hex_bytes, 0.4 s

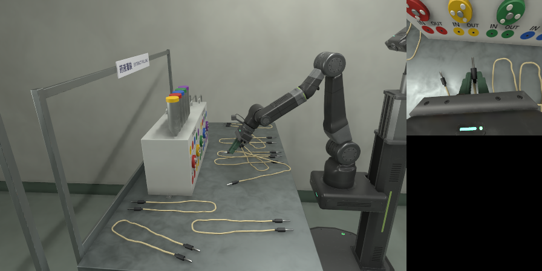R 115 568 1272, -57 82 -3, -5 0 100, 13. Base. Camera 686, -2 36 93, 100 5 0

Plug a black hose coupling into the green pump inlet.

96CA67B686F47F1993FFF800800800
